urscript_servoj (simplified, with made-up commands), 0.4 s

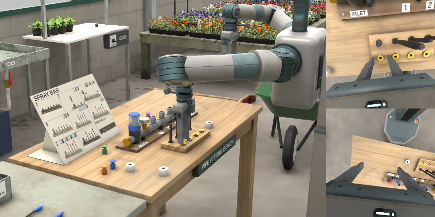R joints 107 59 -87 131 -73 97 -107, 440 -281 269, 0 0 -100, 0 100 0, 128. L joints 97 51 -117 131 79 -71 -100, 450 249 52, 0 0 -100, 0 -100 0, 50. Torso joints 691. Base. Camera -354 2110 842, 41 -86 -31, -90 -44 0
right: servoj([1.8596, 1.0302, -1.5270, 2.2781, -1.2681, 1.6921, -1.8717])
right: rq_move(0)
left: servoj([1.6952, 0.8973, -2.0382, 2.2808, 1.3792, -1.2385, -1.7468])
left: rq_move(154)
set_torso([0.691])
set_base([0.000, 0.000, 0.0000])

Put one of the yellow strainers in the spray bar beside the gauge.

left: servoj([1.6645, 0.8912, -2.0473, 2.2660, 1.3477, -1.2242, -1.7442])
left: rq_move(234)
